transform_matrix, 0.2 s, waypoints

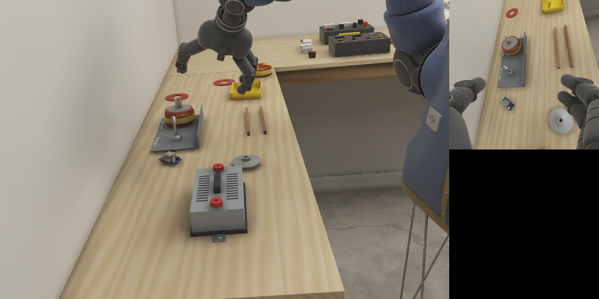R 627 -170 207, 14 -68 -72, -93 17 -34, 120, tips 0 -74 177, 15 68 178, -15 68 178. Camera 755 906 494, -11 -91 -40, -98 16 -9
matrix: -0.350 -0.926 0.141 0.627 -0.718 0.168 -0.676 -0.170 0.602 -0.337 -0.724 0.207; gripper: 0.120; thumb: 0.000 -0.074 0.177; index: 0.015 0.068 0.178; middle: -0.015 0.068 0.178

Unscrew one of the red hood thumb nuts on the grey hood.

matrix: -0.656 -0.742 0.138 0.633 -0.663 0.478 -0.575 -0.125 0.361 -0.469 -0.806 0.202; gripper: 0.103; thumb: 0.000 -0.067 0.177; index: 0.015 0.056 0.178; middle: -0.015 0.056 0.178
